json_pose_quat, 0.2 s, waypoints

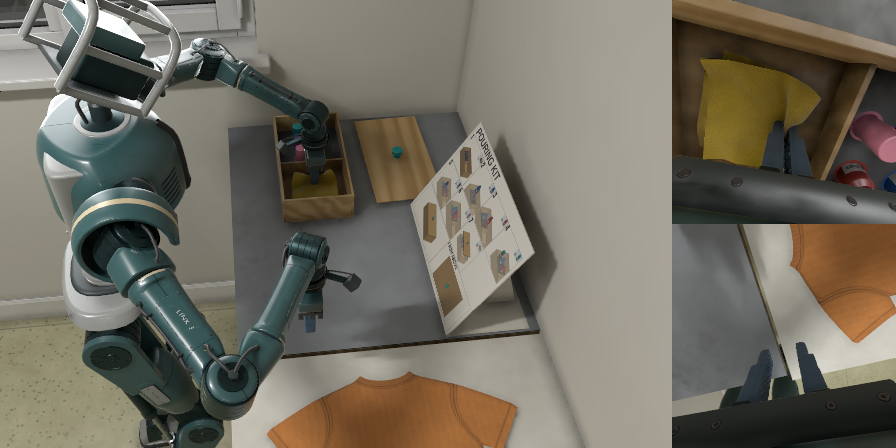R 362 -247 168, 0 1 -100, -13 -99 -1, 30. L 475 308 28, -1 1 -100, 9 100 1, 4. Base. Camera 206 -1177 1421, 15 68 -72, 98 -20 1
{"right": {"position": [0.362, -0.247, 0.168], "rotation": [0.004, -0.998, 0.064, 0.002], "gripper": 0.030}, "left": {"position": [0.475, 0.308, 0.028], "rotation": [0.003, -0.044, -0.999, -0.004], "gripper": 0.004}, "base": [0.000, 0.000, 0.000]}

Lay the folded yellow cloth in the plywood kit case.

{"left": {"gripper": 0.019}}
